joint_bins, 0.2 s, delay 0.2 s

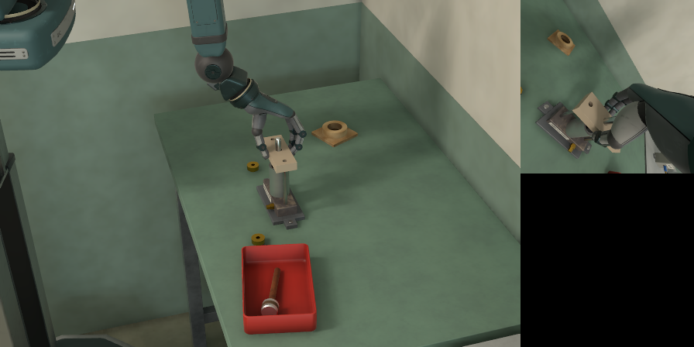R joints 0 62 114 -36 -20, 558 1 137, 7 -21 -98, 96 28 1, 38, tips 15 21 124, 23 75 125, 6 75 125. Torso joints 936. Base. Camera 577 -1511 1090, -3 83 -55, 100 1 -4

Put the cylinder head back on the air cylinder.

128 128 127 129 128 62 128 128 128 128 128 128 128 128 128 128 128 128 128
